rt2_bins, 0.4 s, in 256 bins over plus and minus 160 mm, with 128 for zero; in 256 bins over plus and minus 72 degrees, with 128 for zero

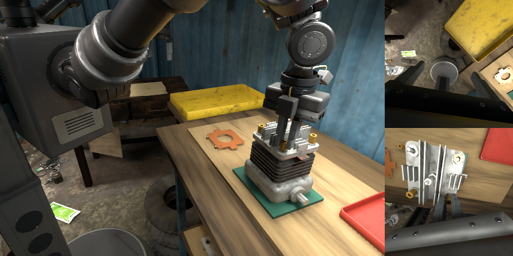R 288 -598 1031, 1 0 -100, -14 -99 0, 13. L 551 47 1102, 0 0 -100, 0 -100 0, 110. Camera -173 -690 1297, 70 53 -48, 61 -79 0

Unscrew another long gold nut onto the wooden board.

0 128 128 128 128 128 210 254 128 128 128 128 128 128 0
